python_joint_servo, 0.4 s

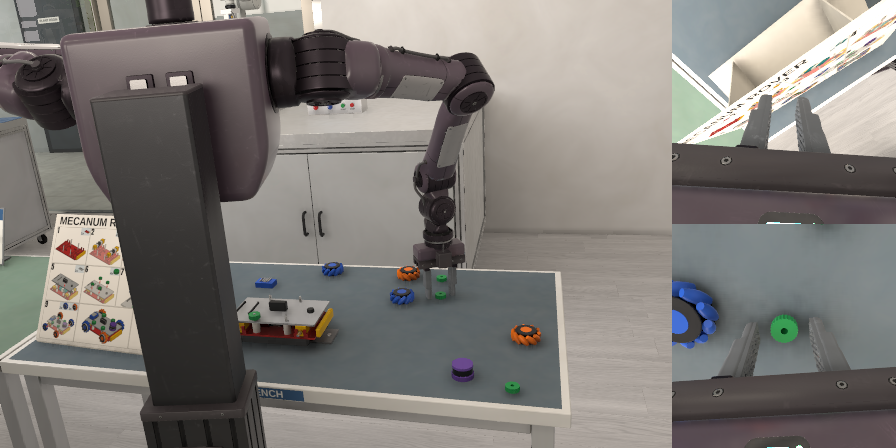R joints 73 58 -124 76 -40 1 -82, 418 -426 820, 0 0 -100, 24 -97 0, 46. L joints 127 66 -125 128 -80 10 92, 374 272 1132, 0 0 -100, -84 -54 0, 22. Torso joints 885. Base. Camera -988 -319 1482, 94 8 -32, 6 -99 -9
right.servo_j([1.266, 1.005, -2.169, 1.325, -0.699, 0.025, -1.428])
right.gripper.move(0.046)
left.servo_j([2.215, 1.147, -2.185, 2.242, -1.401, 0.181, 1.602])
left.gripper.move(0.022)
torso.move(0.885)
base.move(0.000, 0.000, 0.000)

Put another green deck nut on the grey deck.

right.servo_j([1.259, 1.000, -2.169, 1.318, -0.693, 0.026, -1.428])
right.gripper.move(0.006)
